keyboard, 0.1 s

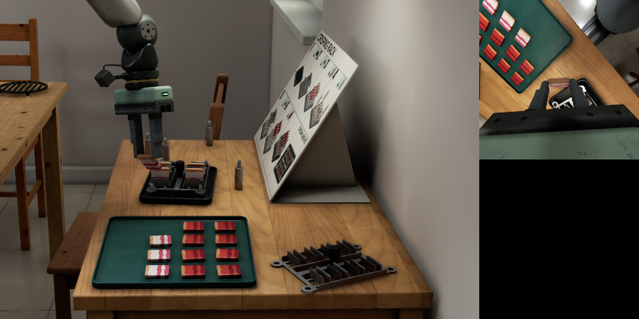R -164 440 1362, 9 97 -20, -79 20 58, 37. Base. Camera 564, 1 31 95, 100 -2 0

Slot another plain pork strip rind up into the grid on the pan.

> d2 r1 w21 k2 q3 j2 x1
